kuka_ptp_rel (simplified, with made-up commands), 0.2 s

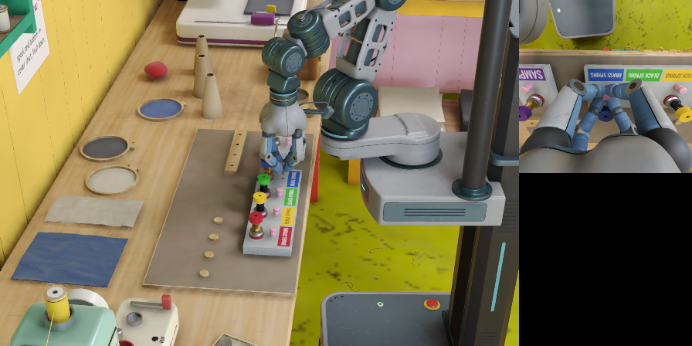R joints -11 -26 -29 145 0 64 -3, 364 141 72, 0 0 -100, 76 65 0, 6, tips 0 -12 156, 12 0 156, 0 14 157, -13 0 157. Torso joints 530. Base. Camera 366 1797 1096, 3 -84 -54, -100 -2 -1

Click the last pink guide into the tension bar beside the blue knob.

PTP_REL {A1 2.28, A2 -4.22, A3 1.83, A4 1.14, A5 0.04, A6 -2.98, A7 1.91}
GRIP(0.0)
SET_index({index_x 0.0, index_y 0.0, index_z 1.0})
